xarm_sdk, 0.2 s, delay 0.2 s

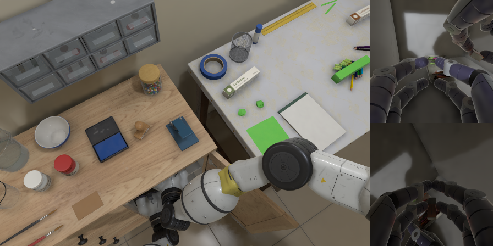R 860 -49 565, 83 -41 -38, -55 -72 -43, 0, tips 29 -9 234, 29 13 234, -29 23 235, -29 -21 235. L 880 66 481, 95 -31 -8, -31 -95 0, 14, tips 29 20 235, 29 -20 234, -29 -20 234, -29 20 235. Camera 485 95 1714, 32 -23 -92, -62 -78 -2
right.set_servo_cartesian([860.3, -49.4, 565.0, -131.8, -55.1, -80.3])
right.set_gripper_position(0)
right.move_thumb(29.5, -9.1, 233.6)
right.move_index(29.5, 13.3, 233.8)
right.move_middle(-29.5, 22.8, 234.8)
right.move_ring(-29.5, -20.9, 234.6)
left.set_servo_cartesian([880.0, 65.9, 480.6, 179.9, -85.6, -18.1])
left.set_gripper_position(59)
left.move_thumb(29.5, 20.1, 234.5)
left.move_index(29.5, -19.6, 234.3)
left.move_middle(-29.5, -19.7, 234.5)
left.move_ring(-29.5, 20.2, 234.7)

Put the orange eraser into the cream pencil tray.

right.set_servo_cartesian([897.8, -45.7, 540.2, -138.6, -55.0, -72.2])
right.move_thumb(29.5, -6.4, 232.5)
right.move_index(29.5, 10.8, 233.4)
right.move_middle(-29.5, 17.6, 233.2)
right.move_ring(-29.5, -16.1, 232.9)
left.set_servo_cartesian([881.5, 65.3, 480.4, 180.7, -85.8, -18.9])
left.move_thumb(29.5, 19.4, 233.8)
left.move_index(29.5, -19.4, 234.1)
left.move_middle(-29.5, -20.2, 234.1)
left.move_ring(-29.5, 20.5, 235.2)
